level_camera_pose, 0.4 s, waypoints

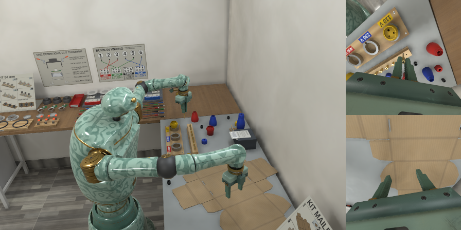R 214 935 928, 0 100 0, 81 0 58, 66. L 18 895 1622, 1 100 0, 67 0 74, 9. Base. Camera 1045, -3 49 87, 100 6 0
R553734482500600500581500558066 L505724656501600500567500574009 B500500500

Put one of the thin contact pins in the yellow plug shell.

L488727656500600500575500566000
